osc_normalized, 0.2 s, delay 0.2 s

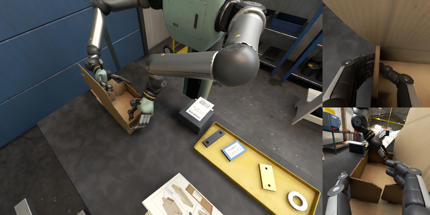R 515 -125 86, 2 100 -8, 97 0 26, 88, tips 0 -76 145, 23 30 147, 0 31 147, -23 51 146. L 589 90 46, 75 -1 -66, -2 -100 -1, 3, tips 0 11 141, 23 -10 145, 0 -10 145, -23 -11 145. Base. Camera 707 421 632, -38 -42 -82, -69 72 -5

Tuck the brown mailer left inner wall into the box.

[0.000, 0.000, 0.000, 0.000, 0.000, 0.000, -0.39, 0.000, 0.000, 0.000, 0.000, 0.000, 0.000, 0.000, 0.000, 0.000, 0.000, 0.000, 0.000, 0.002, 0.000, -0.001, 0.000, 0.000, 0.000, 1.00, 0.000, 0.033, 0.020, 0.000, -0.019, 0.006, 0.000, -0.019, 0.006, 0.000, -0.019, 0.007, 0.000, 0.000, 0.000]
